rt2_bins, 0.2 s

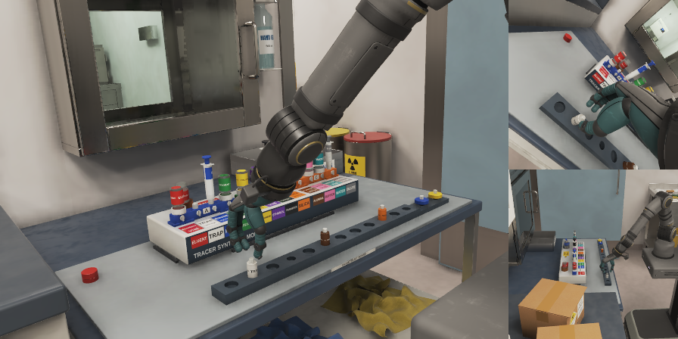R 459 185 853, 0 0 -100, 100 -1 0, 27, tips 13 19 104, 20 59 105, 5 59 106. Base. Camera -69 567 1145, 77 -59 -25, -62 -78 -7

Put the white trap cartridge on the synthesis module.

0 128 128 125 128 128 128 168 128 128 128 128 128 128 128 128 128 128 128 128
